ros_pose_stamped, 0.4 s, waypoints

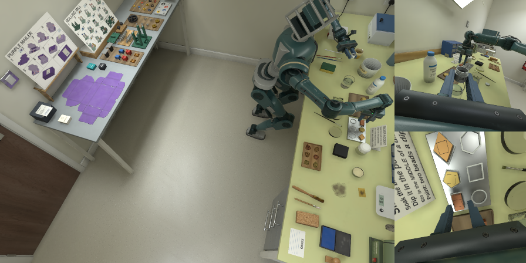R 541 -302 845, 0 0 -100, -100 1 0, 33. L 401 85 975, 43 -90 -6, -90 -43 0, 24. Base. Camera -112 -1313 2184, -22 42 -88, 94 32 -8
right_pose: {position: {x: 0.5412, y: -0.3022, z: 0.8447}, orientation: {x: 0.703, y: -0.711, z: 0.002, w: 0.000}}
right_gripper: {position: 0.0329}
left_pose: {position: {x: 0.4011, y: 0.0853, z: 0.9753}, orientation: {x: 0.615, y: -0.389, z: 0.580, w: 0.366}}
left_gripper: {position: 0.0244}
base: {forward: 0.0000, left: 0.0000, turn_left: 0.000}

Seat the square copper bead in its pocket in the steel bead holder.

right_pose: {position: {x: 0.4972, y: -0.2213, z: 0.8559}, orientation: {x: 0.703, y: -0.711, z: 0.004, w: 0.000}}
left_pose: {position: {x: 0.4010, y: 0.0853, z: 0.9752}, orientation: {x: 0.615, y: -0.389, z: 0.580, w: 0.366}}
left_gripper: {position: 0.0001}
